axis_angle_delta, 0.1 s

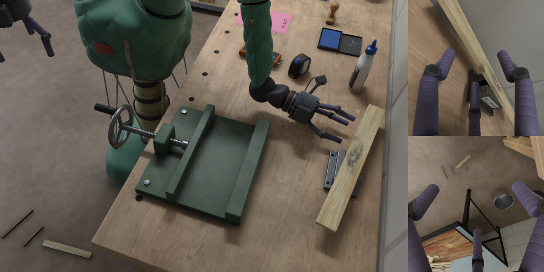R 549 63 301, 0 0 -100, 0 100 0, 102. L 303 776 53, 15 98 -12, 2 12 99, 66. Camera 996 627 785, -58 -21 -79, -34 94 0

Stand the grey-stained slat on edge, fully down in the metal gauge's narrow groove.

right position: 0.0 0.0 0.0; rotation: 0.82 -0.57 0.01 0.1; gripper: 10.2
left position: 0.0 0.0 -0.3; rotation: 0.09 0.05 -1.00 0.4
